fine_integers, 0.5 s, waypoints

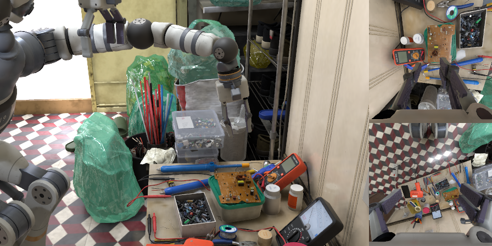R 406 14 519, 0 0 -100, 0 100 0, 120. L 677 275 247, 20 2 -98, -92 -34 -20, 42. Camera 827 -745 722, -27 87 -41, 96 29 -1
40635,1354,51900,5,31394,-9,11994,67717,27494,24655,-24561,17222,-2367,4248

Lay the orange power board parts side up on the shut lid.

40889,1347,45490,3,31512,-1,12000,67840,27466,18031,-24611,17284,-2184,4248
